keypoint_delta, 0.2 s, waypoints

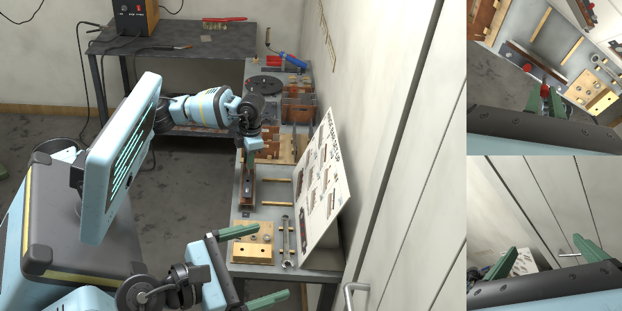R 60 567 449, 92 7 39, 36 29 -89, 110. L 59 860 1068, 0 100 0, 31 0 -95, 16. Base. Camera 1827, 1 61 79, 100 -1 0

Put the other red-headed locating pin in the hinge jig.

R500500500 L499504501495500512506500482 B500500500
